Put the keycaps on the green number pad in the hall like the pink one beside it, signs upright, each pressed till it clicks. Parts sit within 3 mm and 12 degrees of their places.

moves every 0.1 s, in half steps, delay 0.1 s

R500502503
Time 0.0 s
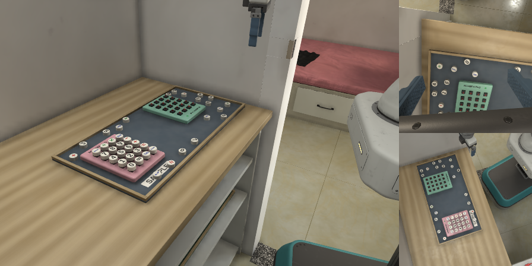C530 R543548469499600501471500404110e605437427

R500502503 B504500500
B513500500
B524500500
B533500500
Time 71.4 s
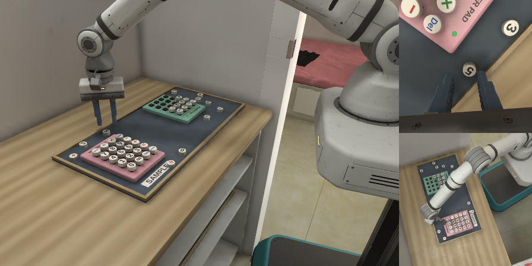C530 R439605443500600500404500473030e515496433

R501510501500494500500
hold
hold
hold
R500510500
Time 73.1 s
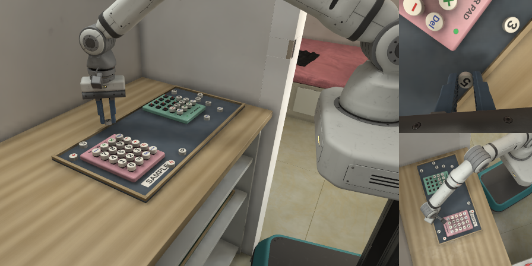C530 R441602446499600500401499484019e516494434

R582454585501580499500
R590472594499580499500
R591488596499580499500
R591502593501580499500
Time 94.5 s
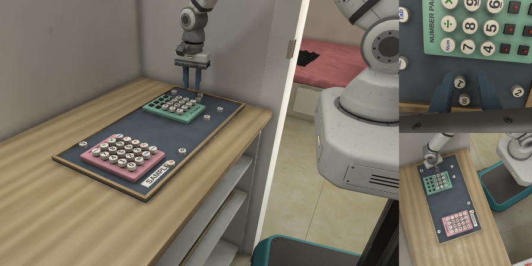C530 R500600502500600500406500534030e546471467

R515542519501508499500
R505526507
hold
hold
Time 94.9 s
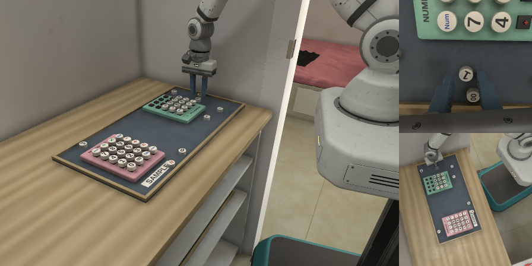C530 R505608507500600500408501540030e546476472

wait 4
R499504501
hold
hold
hold
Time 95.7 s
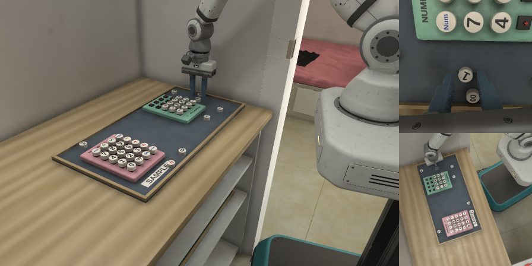C530 R505608507501600500408500540030e546476472

R503512503
R502520504
R502522504
R500516503499500501470
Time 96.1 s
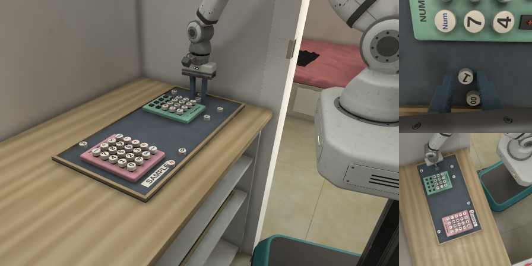C530 R505610507500600500408500540030e545477473

hold
hold
hold
hold
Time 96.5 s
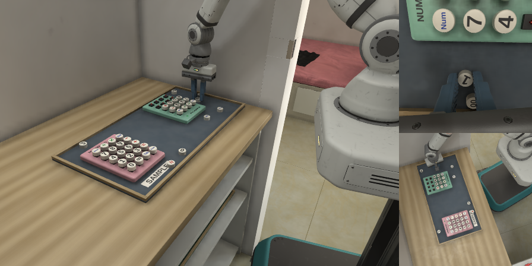C530 R505611507500600500408500540019e545479474

hold
R501498501
R499478501500508500500
R494454500500520500500
R481438494500544500500
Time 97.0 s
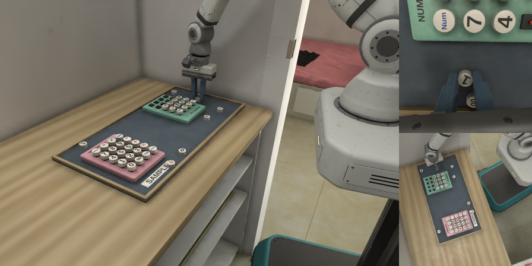C530 R505610507500600500409500542019e546477473

R466436491501568499500
R447450484501582499500
R434470478500584500500
R425490476500584500500
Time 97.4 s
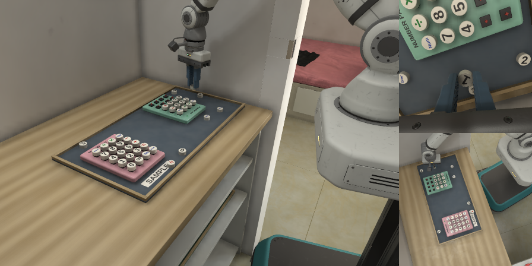C530 R498597505500600500433500575019e547471468

R427504477500580500500
R442510483500568500500
R461510487500550500500
R481506494500528500500
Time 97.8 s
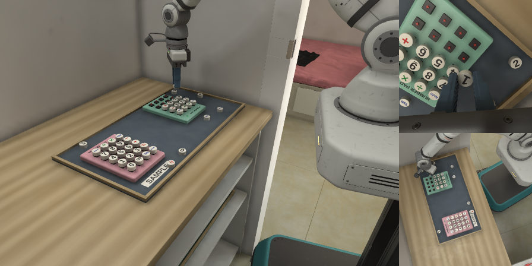C530 R484597500500600500481500598019e540475464

hold
hold
hold
hold
